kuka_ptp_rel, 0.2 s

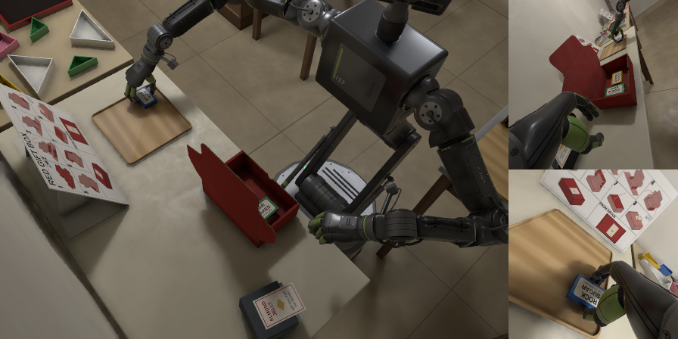R joints 45 79 -60 78 85 -37 0, 488 -547 20, 0 0 -100, 100 -4 0, 45, tips 15 18 124, 23 78 125, 6 78 125, -9 40 59, -21 39 54. L joints 25 64 -15 118 92 -67 -23, 420 240 152, 10 -15 -98, -53 83 -18, 30, tips 15 -24 124, 23 -69 126, 6 -69 125, -10 -40 66, -22 -39 59. Torso joints 413. Base. Camera 881 418 1171, -37 -37 -85, -76 65 5

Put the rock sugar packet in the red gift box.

R: PTP_REL {A1 0.07, A2 0.19, A3 0.13, A4 0.19, A5 0.05, A6 -0.21, A7 0.02}
R: GRIP(30.6)
R: SET_little({little_x -0.4, little_y 1.1, little_z -1.1})
L: GRIP(30.0)
